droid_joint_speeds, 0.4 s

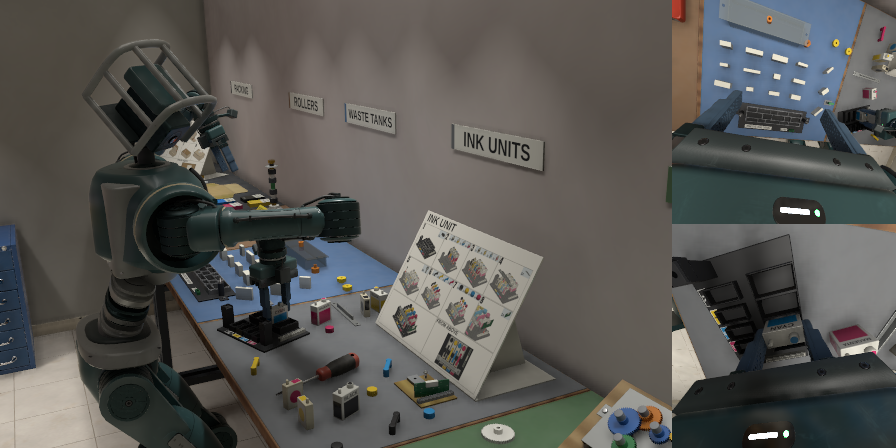R joints 93 28 -107 131 -98 77 -6, 284 -73 50, 0 -1 -100, 94 34 0, 49. L joints -1 85 47 121 109 -111 35, 316 387 319, 33 -16 -93, -2 -99 16, 110. Torso joints 368. Base. Camera -214 -1623 703, 38 89 -27, 91 -40 -4

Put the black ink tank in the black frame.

[0.01, 0.00, 0.01, 0.01, 0.02, 0.01, 0.00, 0.47, 0.00, 0.00, 0.00, 0.00, 0.00, 0.00, 0.00, 0.00, 0.000, 0.000, 0.000, 0.000]
